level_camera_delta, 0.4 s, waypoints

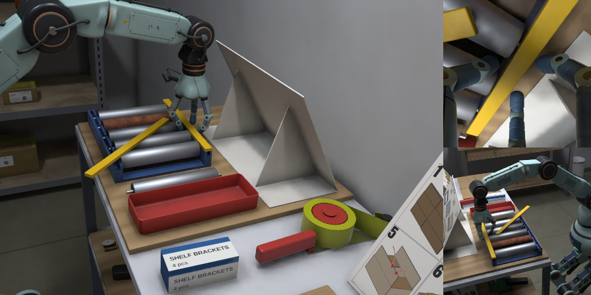R -46 524 1084, -1 100 1, 90 0 43, 46, tips 0 -31 147, 27 16 147, -27 15 146. Base. Camera 596, 3 48 88, 100 -7 0

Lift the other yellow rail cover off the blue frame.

R500501500500500500478t500512500i489494500m510494500 B500500500
